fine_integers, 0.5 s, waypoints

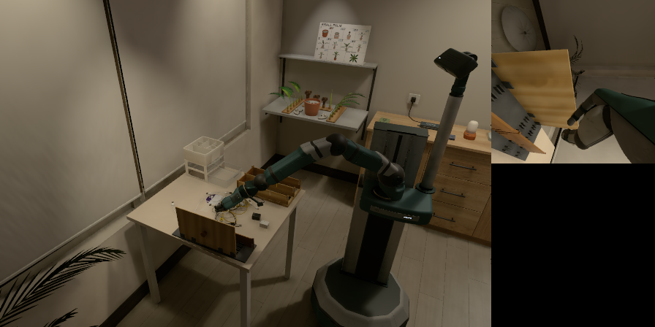R 460 -689 201, -14 -71 -69, 95 -30 11, 2, tips 15 34 124, 16 60 125, 6 43 74. Base. Camera 1522 -94 1151, -79 -35 -51, -40 92 0
46029,-68911,20057,20237,14154,-7685,231,1503,3431,12409,1578,5992,12548,630,4333,7430,0,0,0

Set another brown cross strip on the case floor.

45902,-68949,20061,20250,14145,-7690,260,1518,3503,12415,1556,5954,12543,627,4354,7408,-11946,-850,1475
